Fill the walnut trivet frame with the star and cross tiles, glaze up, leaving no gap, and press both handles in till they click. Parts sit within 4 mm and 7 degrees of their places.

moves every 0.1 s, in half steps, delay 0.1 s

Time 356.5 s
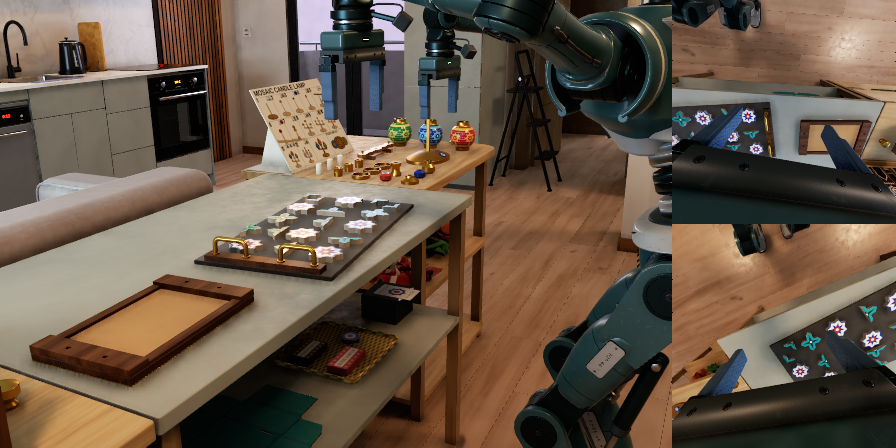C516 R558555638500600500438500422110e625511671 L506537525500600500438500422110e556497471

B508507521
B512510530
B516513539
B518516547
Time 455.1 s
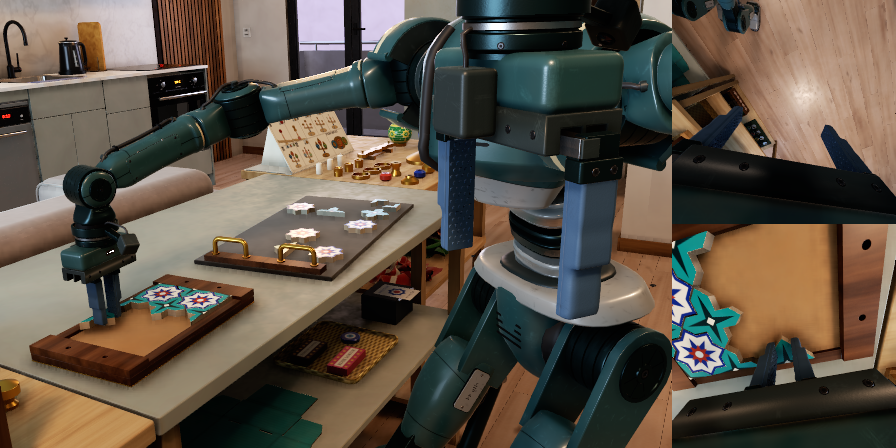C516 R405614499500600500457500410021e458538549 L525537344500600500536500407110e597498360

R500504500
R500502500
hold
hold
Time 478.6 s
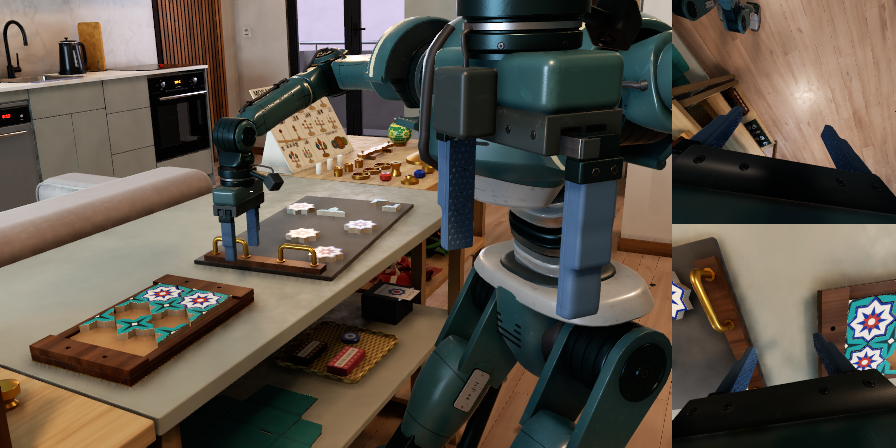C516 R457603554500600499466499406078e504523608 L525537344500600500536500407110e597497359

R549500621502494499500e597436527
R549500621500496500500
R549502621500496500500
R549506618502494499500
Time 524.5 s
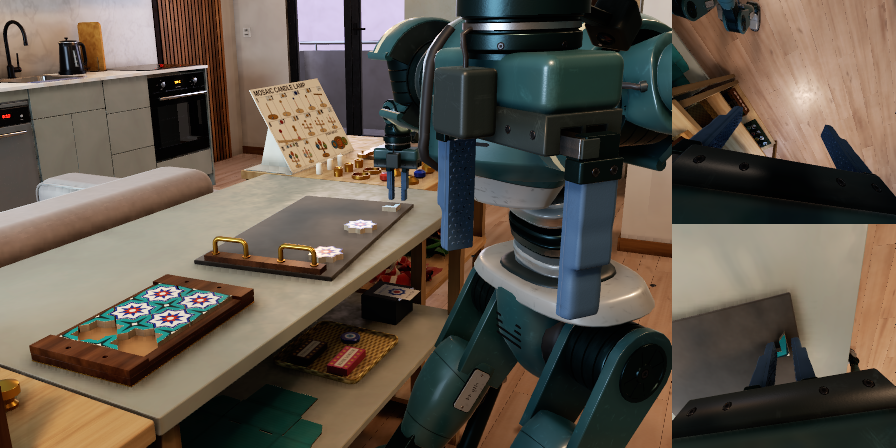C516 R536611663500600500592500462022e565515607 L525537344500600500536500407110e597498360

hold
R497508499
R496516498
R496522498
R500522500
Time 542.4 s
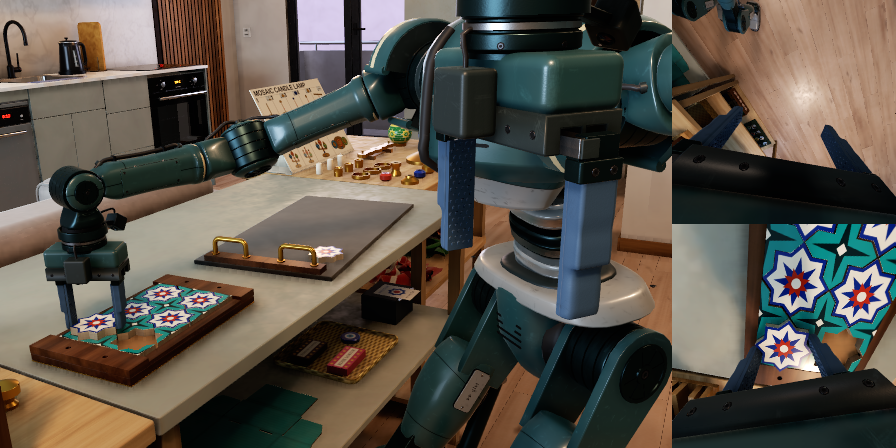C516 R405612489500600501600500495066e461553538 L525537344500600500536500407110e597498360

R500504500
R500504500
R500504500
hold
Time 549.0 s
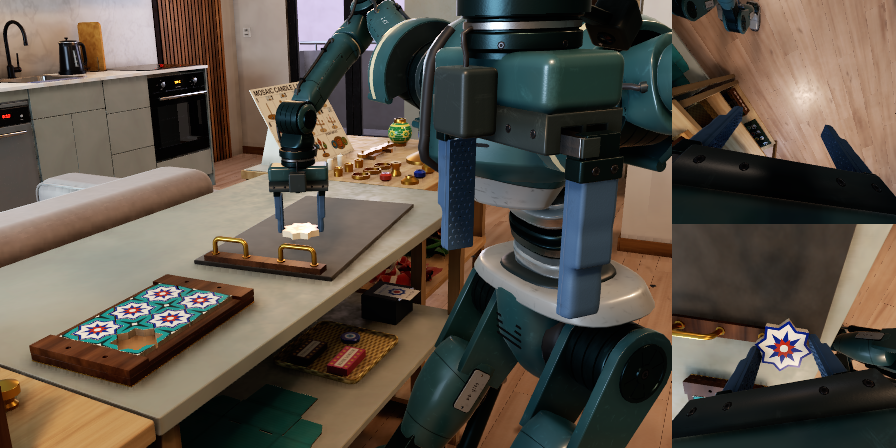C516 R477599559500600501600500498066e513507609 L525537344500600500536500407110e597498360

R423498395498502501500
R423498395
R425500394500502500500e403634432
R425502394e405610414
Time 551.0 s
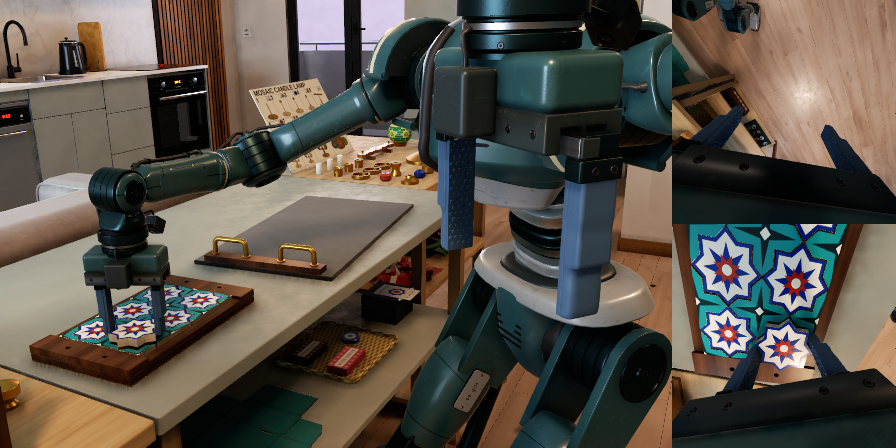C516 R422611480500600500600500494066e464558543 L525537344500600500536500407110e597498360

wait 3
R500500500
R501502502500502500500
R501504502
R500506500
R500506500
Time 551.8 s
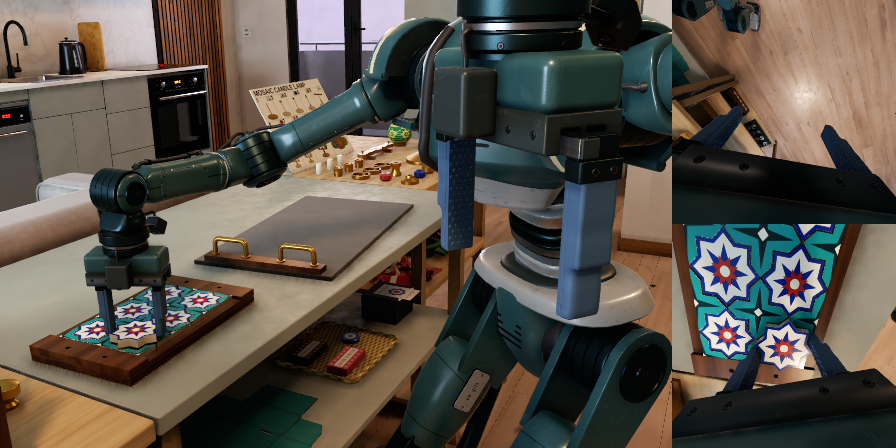C516 R423611480500600500600500493066e464559543 L525537344500600500536500407110e597498360

R500506500
R500506500
R500504500
R500502500
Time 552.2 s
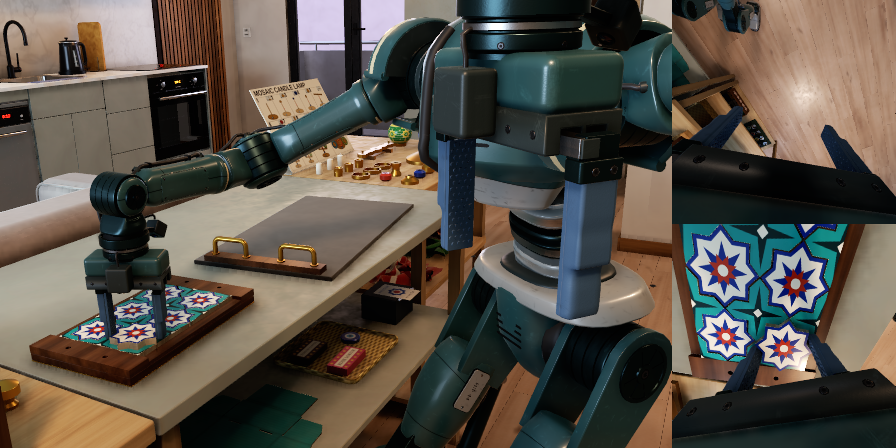C516 R422613480500600500600500494066e465559543 L525537344500600500536500407110e597498360

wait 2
R500500500
hold
R500500500500500500515
hold
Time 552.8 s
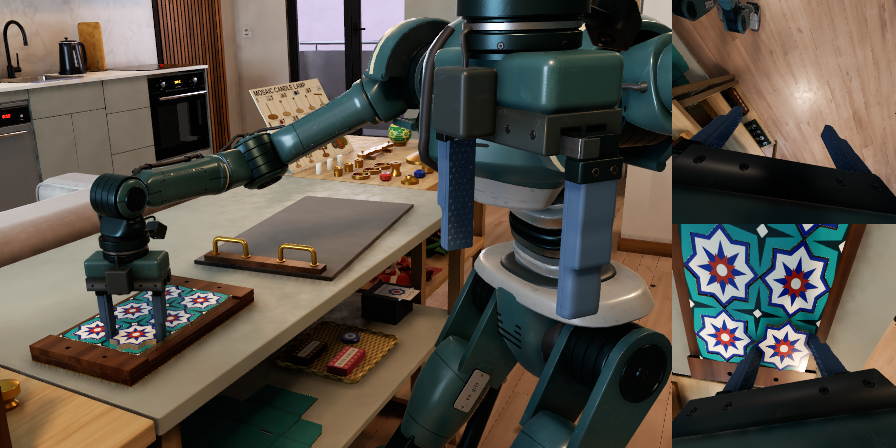C516 R422613480500600500600500494070e465559543 L525537344500600500536500407110e597498360

hold
hold
hold
hold
R500486500
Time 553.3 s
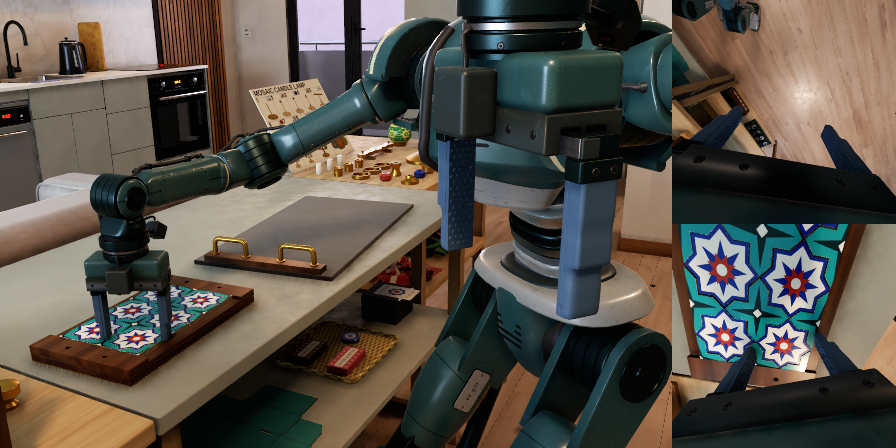C516 R422613480500600500600500494081e465559543 L525537344500600500536500407110e597498360

R501472504500500500460
R504468521500492500460
R510472541500482500460
R515476567500474500463
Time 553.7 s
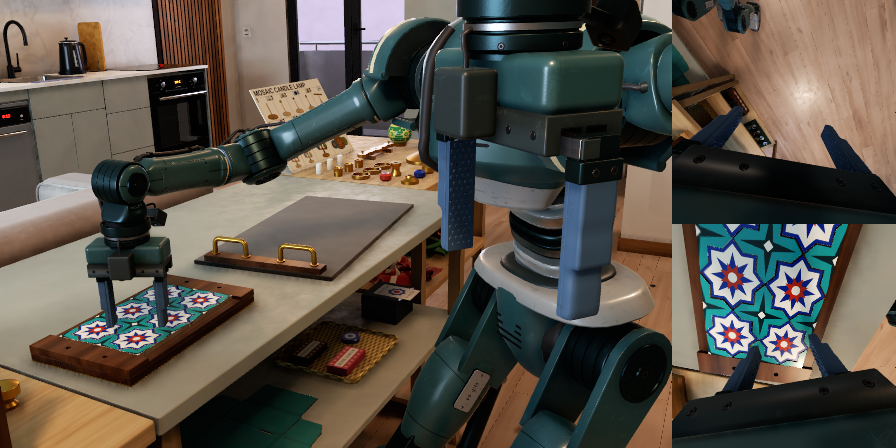C516 R423607485500600500600500500058e464557548 L525537344500600500536500407110e597498360

R520480585499468498500e514482587
R524482594501464497500
R525482596502464499500
R525482596500464500500
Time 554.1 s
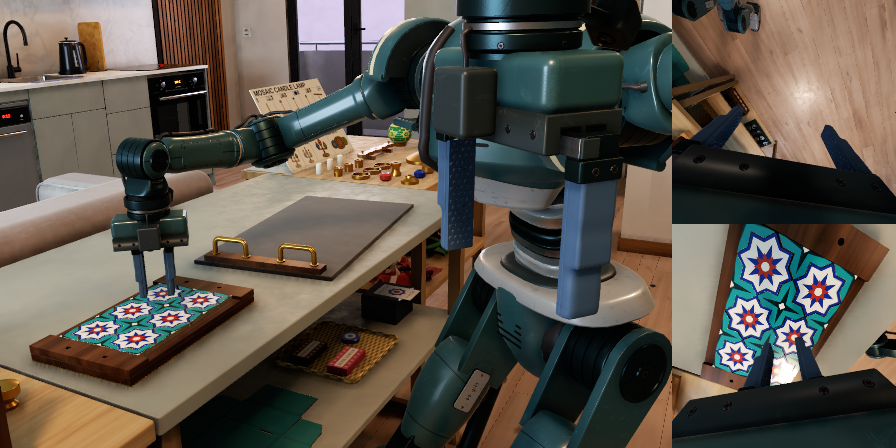C516 R428602504500600500597500525030e469553568 L525537344500600500536500407110e597498360

R524484599500464500500
R524484599502464499500
R523486597501464497500
R523486597499462498500
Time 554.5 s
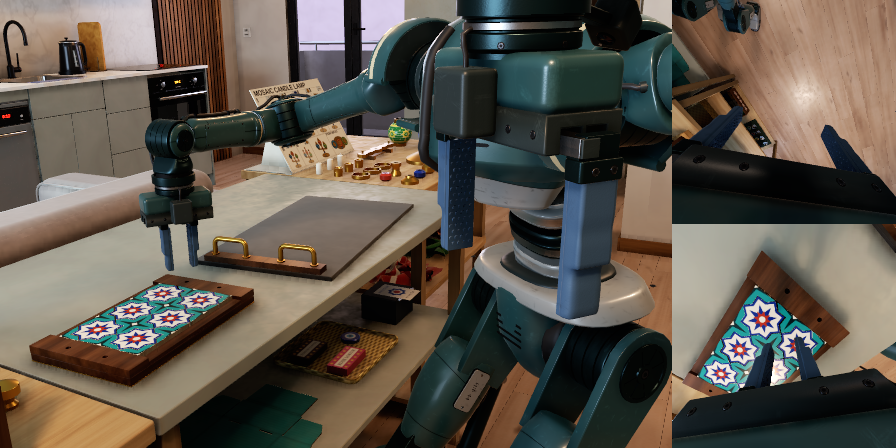C516 R433599526500600500586500551030e478546586 L525537344500600500536500407110e597498360

R524488599500462500500
R524490599502464499500
R523492597502464499500
R523496597500464500500
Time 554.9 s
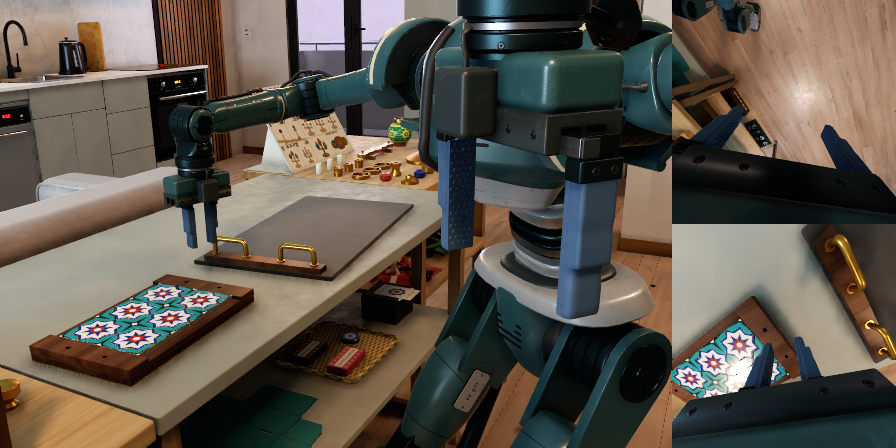C516 R438597547500600500569500572030e491535600 L525537344500600500536500407110e597498360

R524500599500464500500
R524504594502466499500
R523508586502468499500
R517514570500472500500
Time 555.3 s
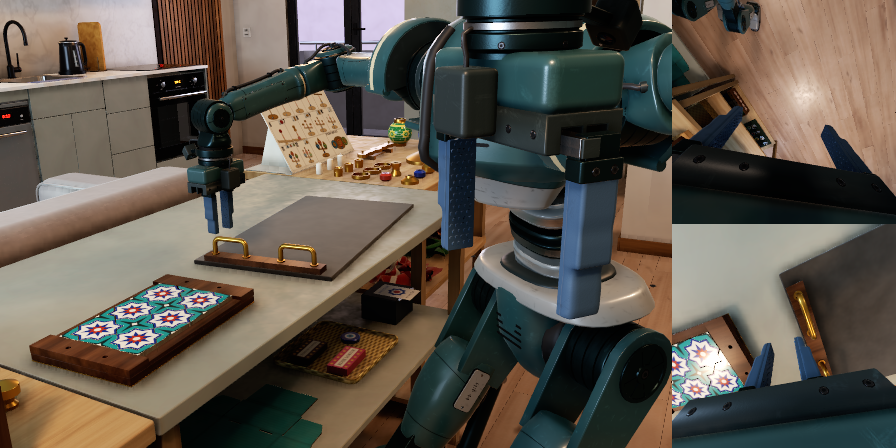C516 R443598567500600500548500588030e503522608 L525537344500600500536500407110e597498360

R514518553500478500500
R506520532500486500500
R503518512
R501512502
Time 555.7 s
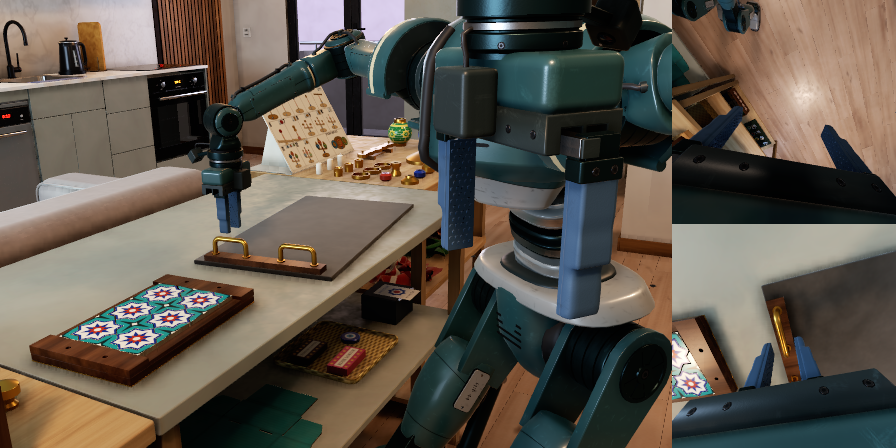C516 R445602575500600500538500592030e506518609 L525537344500600500536500407110e597498360

hold
hold
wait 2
R496510498502500499500
R493522497
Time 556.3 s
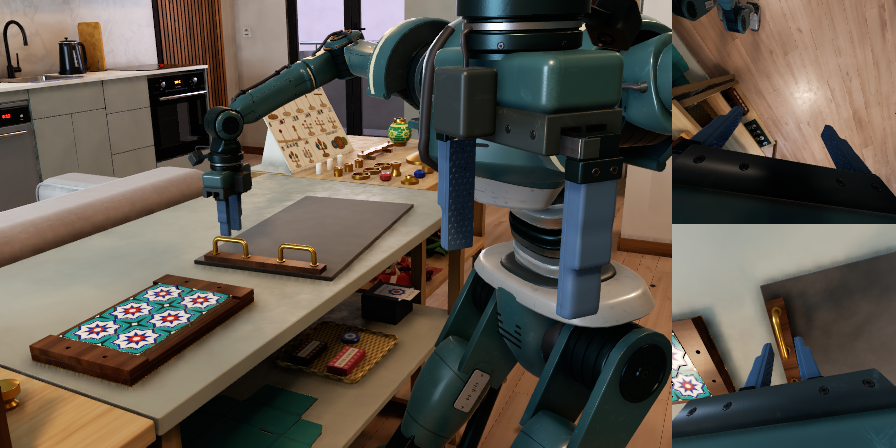C516 R445602575500600500538500592030e506520608 L525537344500600500536500407110e597498360

R493526497
R497522499
R500516500
R500512500
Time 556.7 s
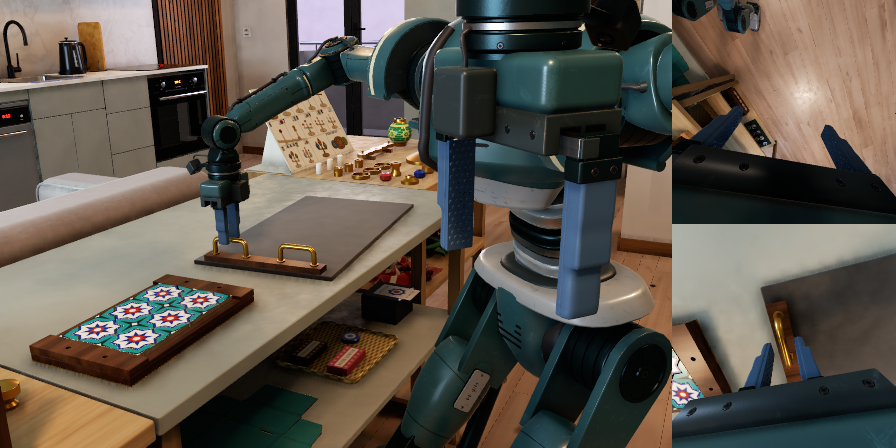C516 R444607574500600501538499592030e504522608 L525537344500600500536500407110e597498360

R500508500
hold
hold
R500500500500500500470
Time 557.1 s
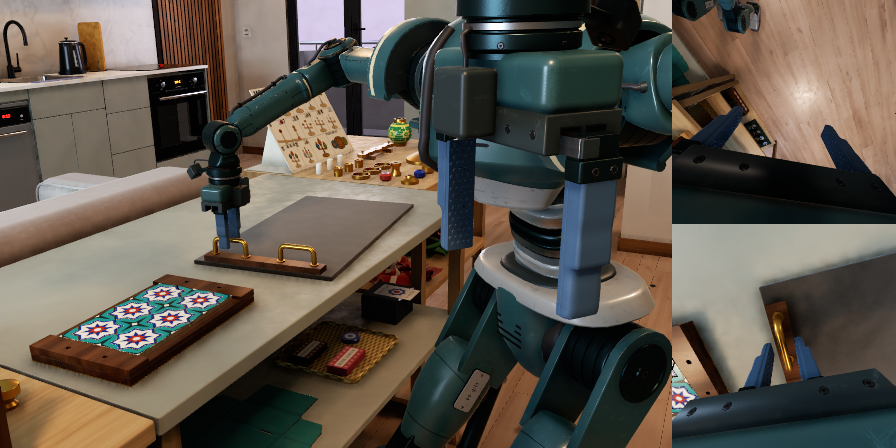C516 R444609574500600501538499592030e503522608 L525537344500600500536500407110e597498360

hold
hold
hold
hold
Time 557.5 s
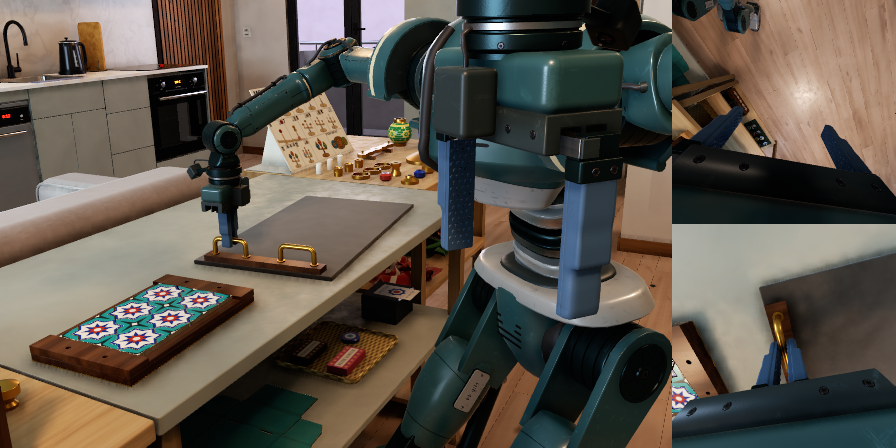C516 R444609574500600501538499592010e503522608 L525537344500600500536500407110e597498360

hold
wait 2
R500482500
R499468498
R496462491
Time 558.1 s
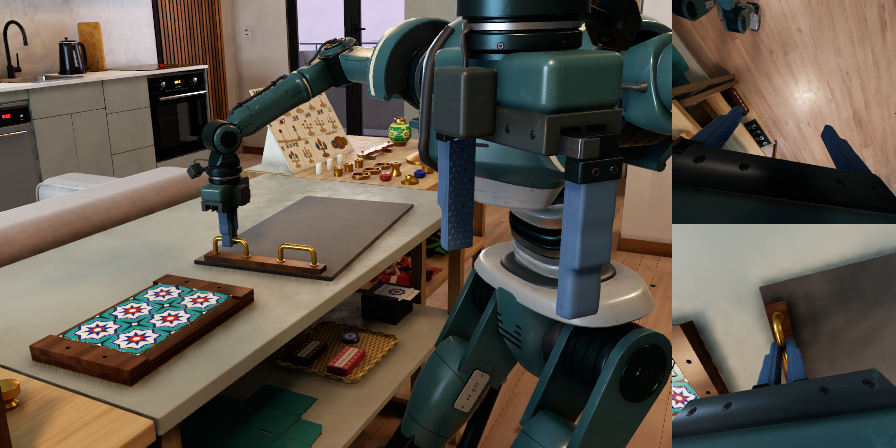C516 R444606574500600501538499592009e504521608 L525537344500600500536500407110e597498360

R492464477
R481470450500502500500
R471480423
R463484400
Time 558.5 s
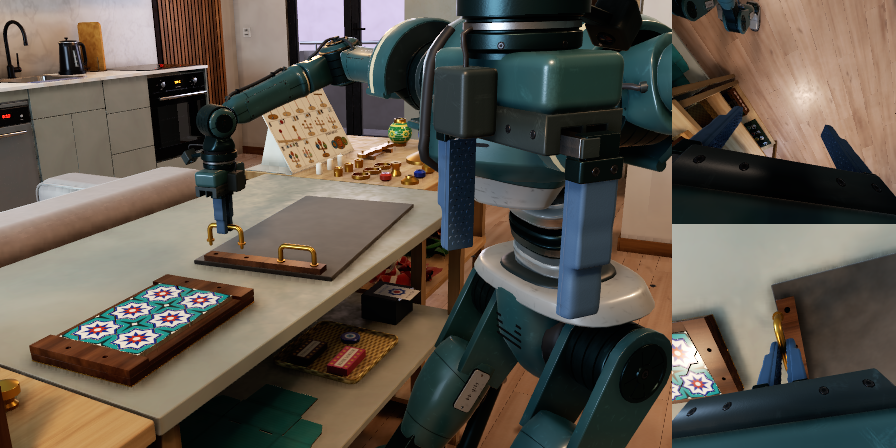C516 R441600567500600501539499592009e500526606 L525537344500600500536500407110e597498360

R458486386500502500500e428572452
R456488378e419566436
R455492377500502500500
R456496378
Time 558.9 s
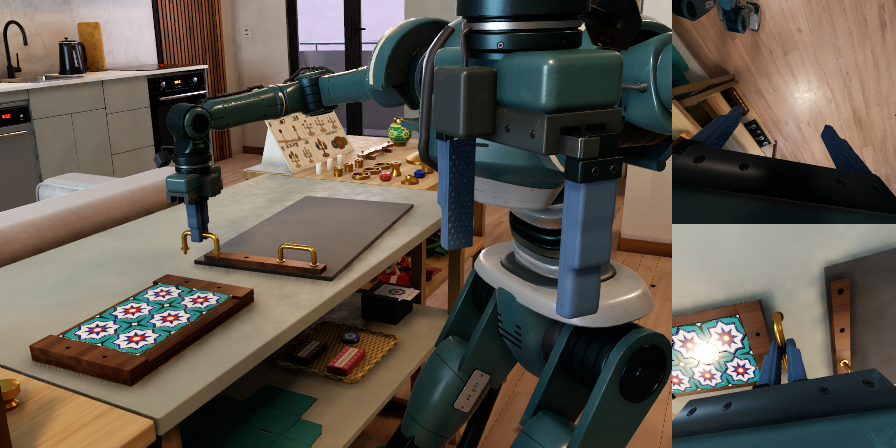C516 R432597542500600501540499592009e483541592 L525537344500600500536500407110e597497360

R457496380498502501500
R457496380
R456498378
R456502378501502502500
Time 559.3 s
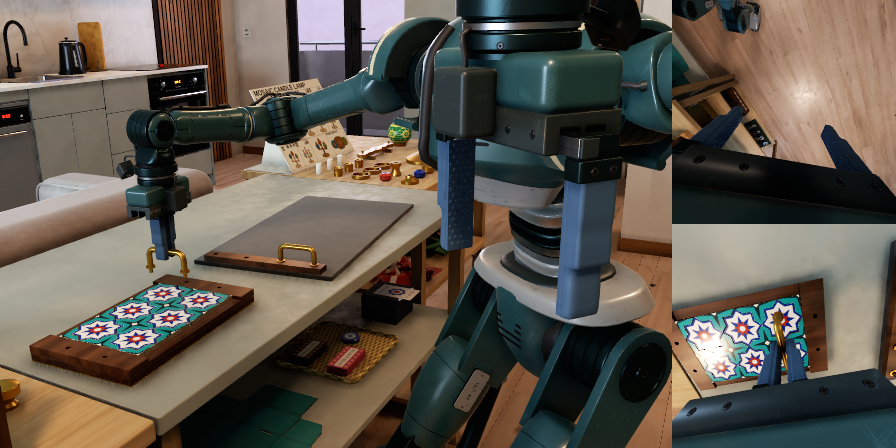C516 R423596515501600500541499591009e468549570 L525537344500600500536500407110e597497360

R456504378
R458506382498502501500
R460508388
R463512400
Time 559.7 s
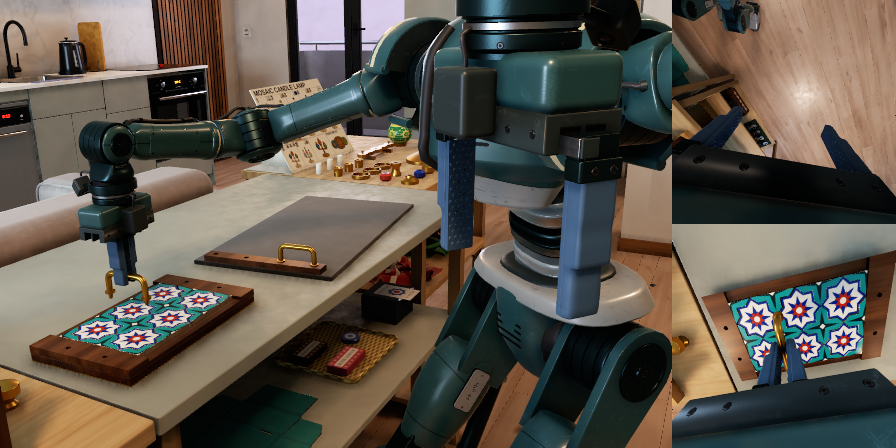C516 R414597489501600500542499591009e461549544 L525537344500600500536500407110e597497360

R468514416499502503500
R475520437
R481524457
R488524479
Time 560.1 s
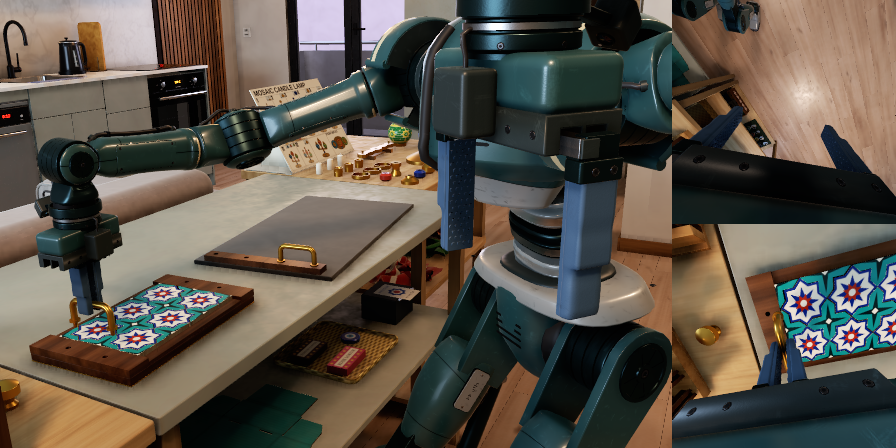C516 R408600472501600501543499590009e460547525 L525537344500600500536500407110e597497360

R496522493
hold
R500504500
hold
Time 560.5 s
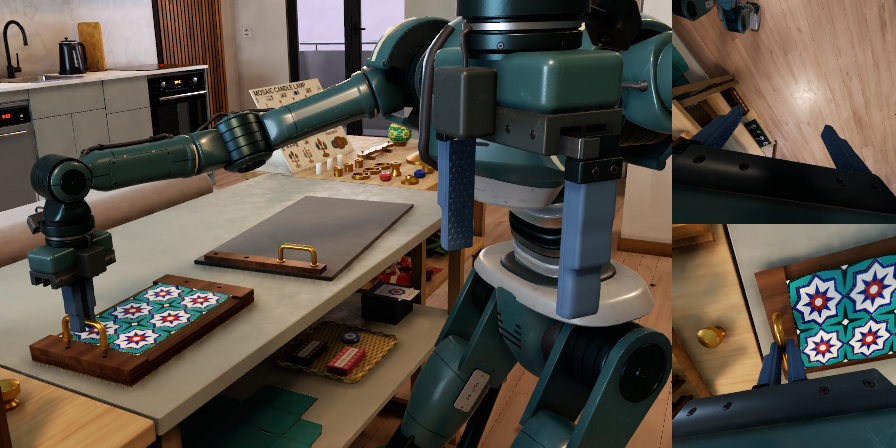C516 R407604470500600500543500590009e461548523 L525537344500600500536500407110e597498359

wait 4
R498502501
R498504501
R500506500497502499500
R500506500
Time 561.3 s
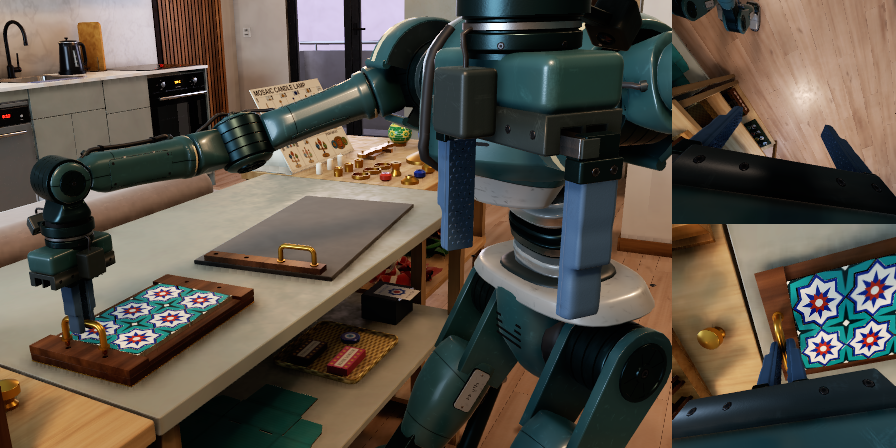C516 R407605471500600500543500590009e461548524 L525537344500600500536500407110e597498359

R498506501500500500500
R499506498
R499508498
R500508500
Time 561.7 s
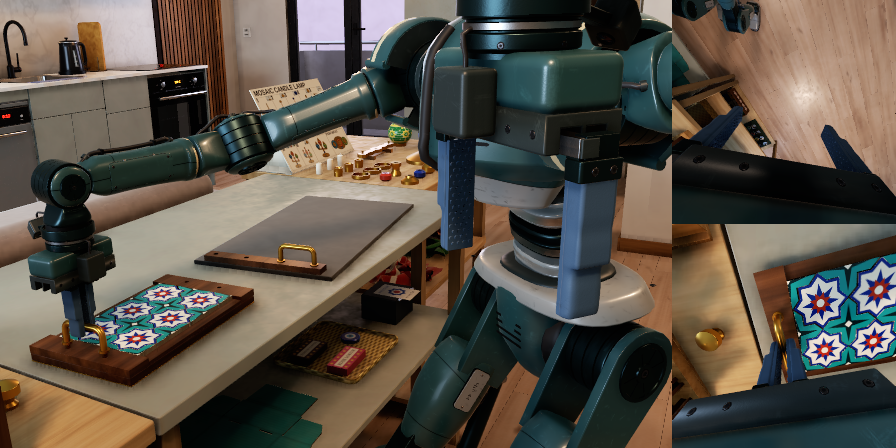C516 R407606470500600499544500590009e461548523 L525537344500600500536500407110e597498359

R501506502
hold
hold
R500500500
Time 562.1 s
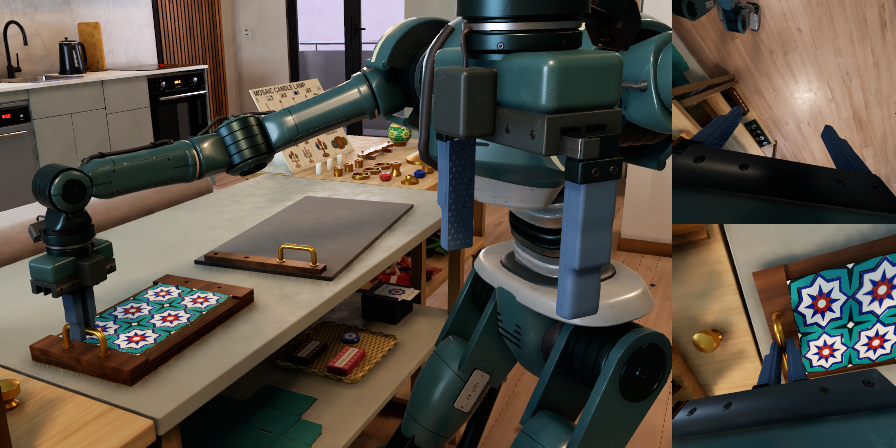C516 R407607471500600499544500590009e461549523 L525537344500600500536500407110e597498359

hold
R500502500
R500508500
R500512500
R500516500
R500520500
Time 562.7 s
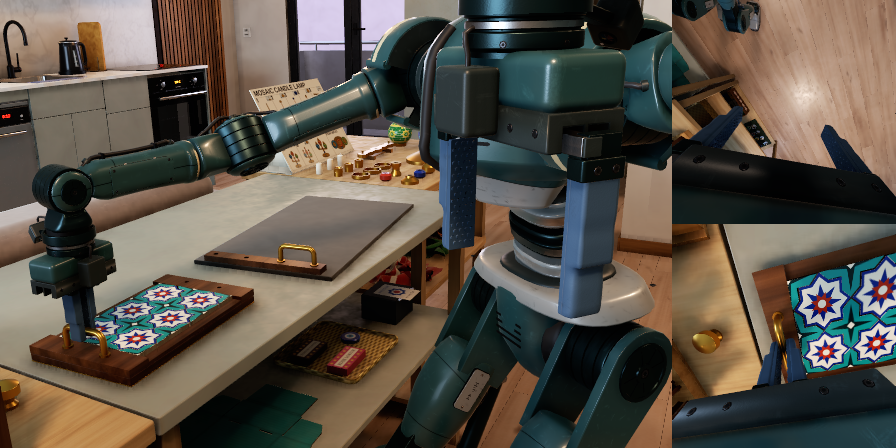C516 R407607471500600499544501590009e461549522 L525537344500600500536500407110e597497359

R500524500
R500526500
hold
hold
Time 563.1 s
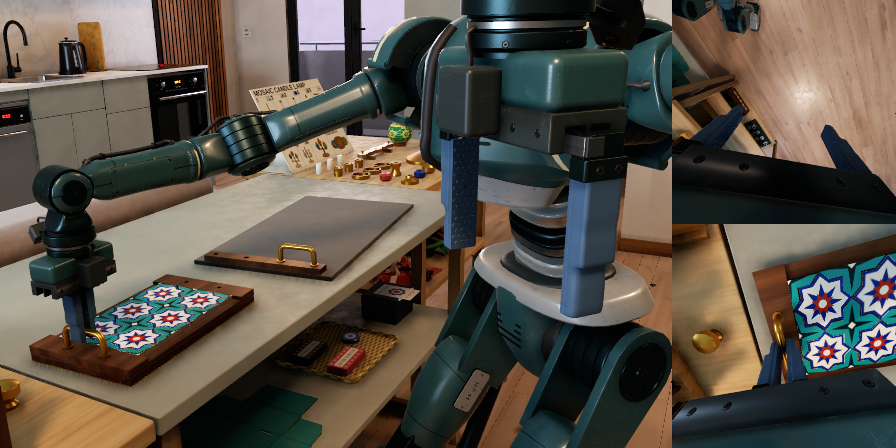C516 R407608470500600499544501590009e461549522 L525537344500600500536500407110e597498359

hold
R501522502
R501516502
R500510500
R500502500
R500500500
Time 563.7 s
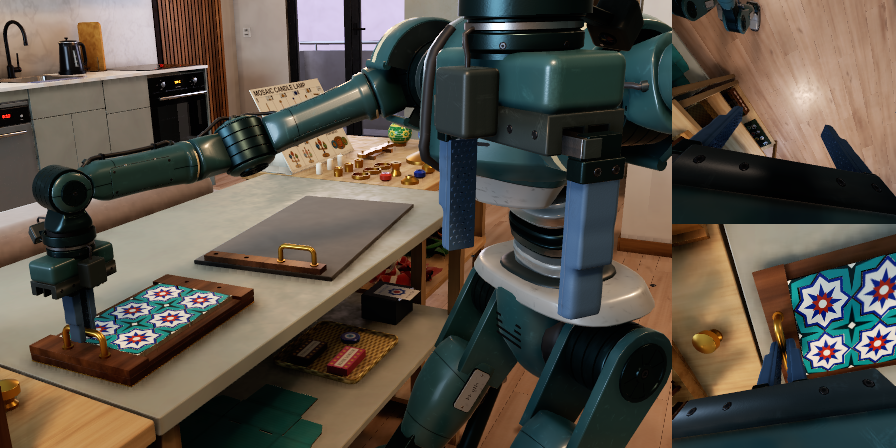C516 R407608470500600499544501590009e461549523 L525537344500600500536500407110e597498359

hold
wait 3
R500502500500500500513
hold
hold
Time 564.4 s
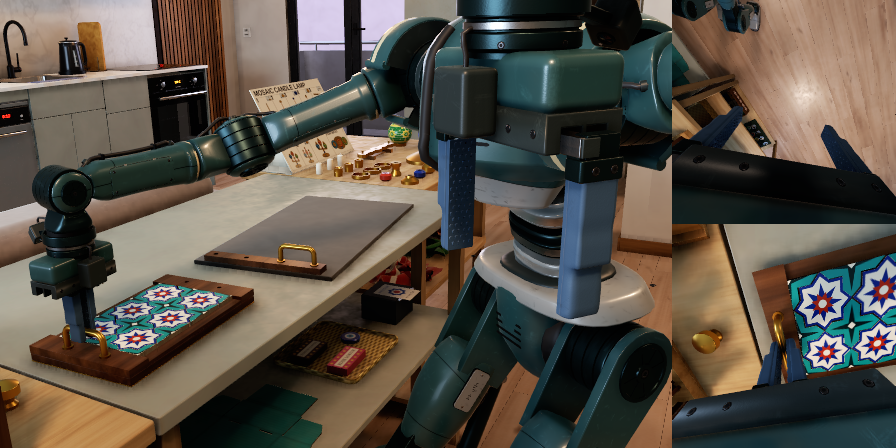C516 R407608470500600499544501590013e461549523 L525537344500600500536500407110e597497360

hold
hold
hold
R500482500
R501466502
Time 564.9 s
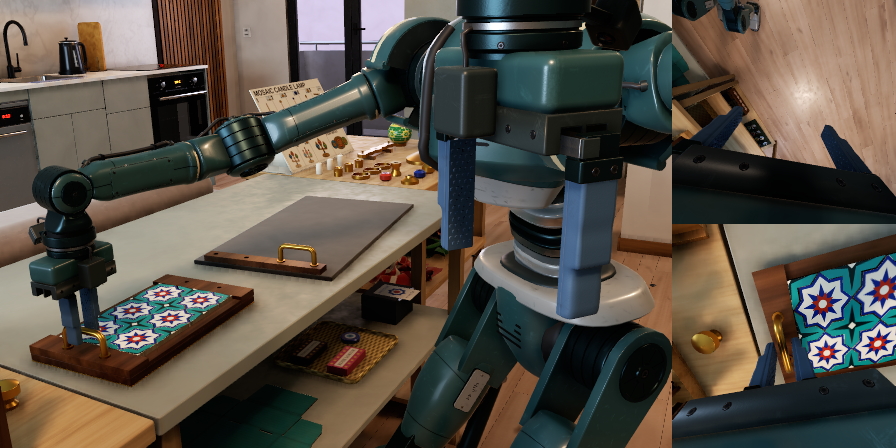C516 R407608471500600500544500590022e461549523 L525537344500600500536500407110e597498359

R504458507
R512460514500500500508e491488534
R528466535
R548476559
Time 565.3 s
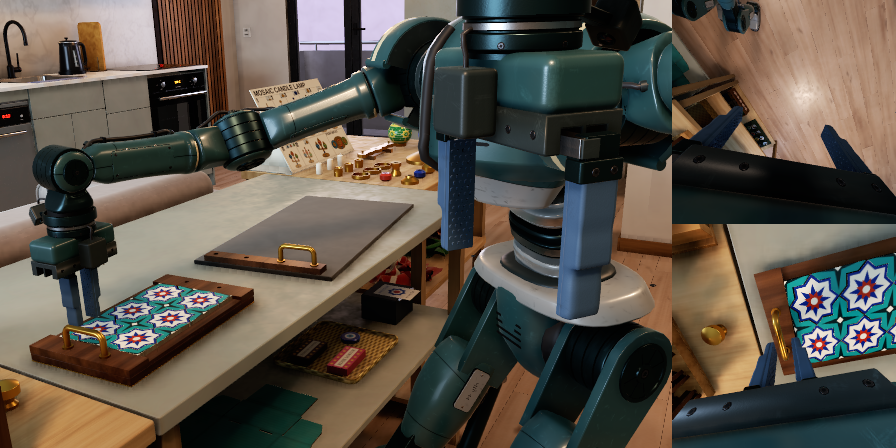C516 R409599473499600499544501590022e460547531 L525537344500600500536500407110e597498360

R567486580499498498500
R579488594
R584490603501498497500
R587492606
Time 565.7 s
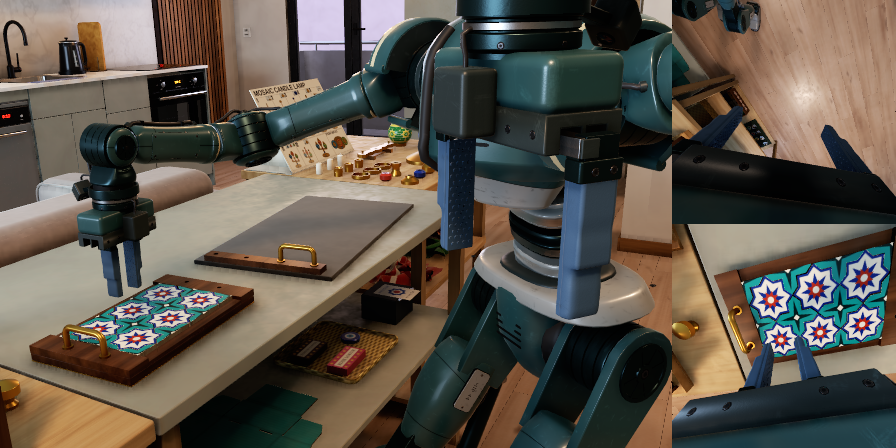C516 R423595491499600499543501590030e464551558 L525537344500600500536500407110e597498360

R587496606501498497500
R585498604
R585500604502498499500
R585502604
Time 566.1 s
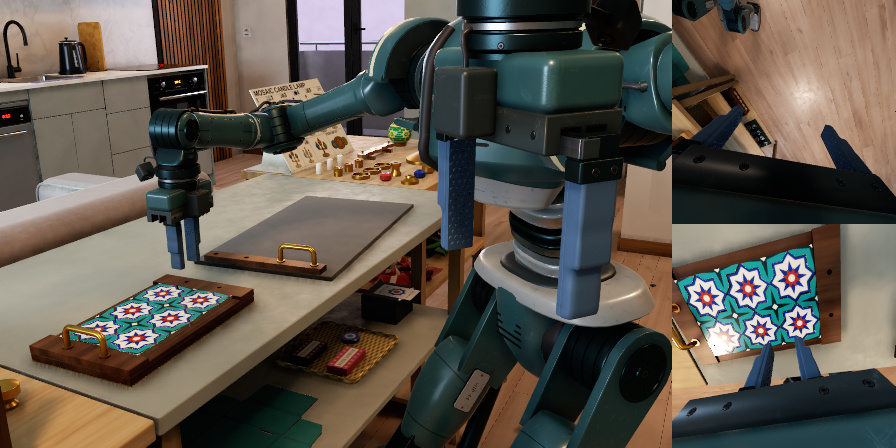C516 R441594514499600499541501591030e477548584 L525537344500600500536500407110e597498360

R585504604501498497500
R585506604
R585508604499498498500
R583508601500496500500
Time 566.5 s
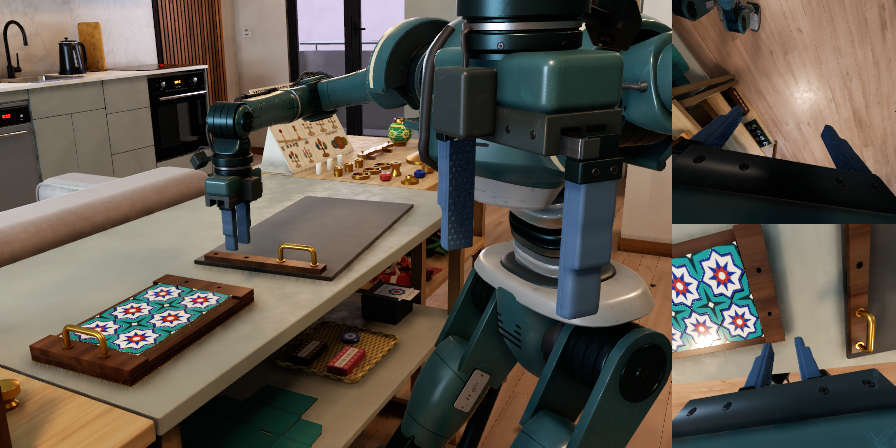C516 R460595536500600500540500591030e498529605 L525537344500600500536500407110e597498360

R575510592e594378534
R566512581501498497500e583398517
R553516566
R540518550
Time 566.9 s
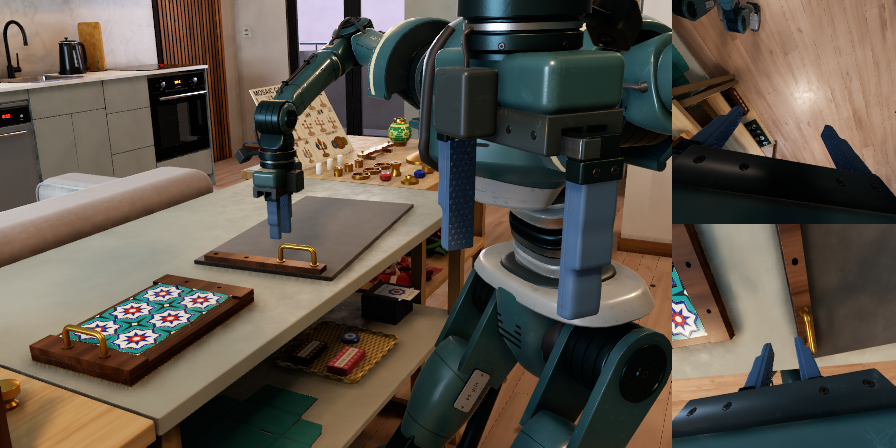C516 R475598555500600500539500592030e516506610 L525537344500600500536500407110e597498360

R524520530
R510520512
R502514503
hold
